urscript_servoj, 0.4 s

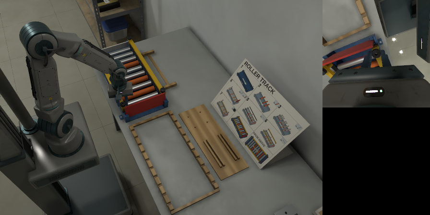R joints -42 6 -32 138 5 37 112, 363 62 908, 0 0 -100, -97 26 0, 27. Torso joints 464. Base. Camera 187 -786 1967, 25 56 -79, 91 -41 0
servoj([-0.7365, 0.0995, -0.5548, 2.4148, 0.0821, 0.6458, 1.9538])
rq_move(193)
set_torso([0.464])
set_base([0.000, 0.000, 0.0000])

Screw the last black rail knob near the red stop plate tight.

servoj([-0.6932, 0.0957, -0.5102, 2.4172, 0.0716, 0.6439, 1.6732])
rq_move(158)
